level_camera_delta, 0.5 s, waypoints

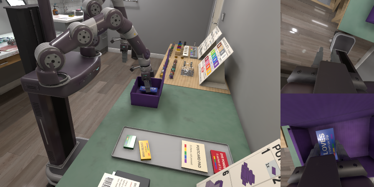R 79 538 981, 21 98 -3, -16 0 -99, 53. L -91 450 1228, 0 100 0, -12 0 -99, 28. Base. Camera 574, 2 51 86, 100 -5 0

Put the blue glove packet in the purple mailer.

R500519500500500499490 L500500500500500500500 B500500500
